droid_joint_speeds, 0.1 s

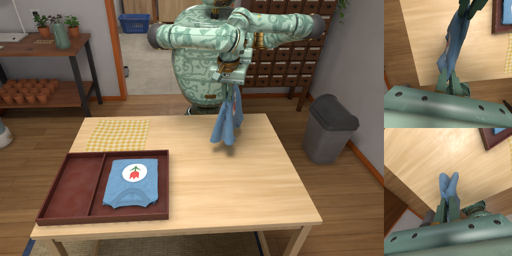R joints 123 4 -95 56 -105 120 33, 563 -7 1032, -11 10 -99, -35 -94 -5, 7. L joints 128 21 -88 107 144 -114 105, 441 42 1036, 15 1 -99, -33 -94 -6, 8. Torso joints 206. Base. Camera 1326 -186 1479, -80 6 -60, 6 100 2

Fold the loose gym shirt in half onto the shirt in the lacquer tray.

[0.00, 0.00, 0.00, 0.00, 0.00, 0.00, 0.00, 0.94, 0.00, 0.00, 0.00, 0.00, 0.00, 0.00, 0.00, 0.95, 0.000, 0.000, 0.000, 0.00]
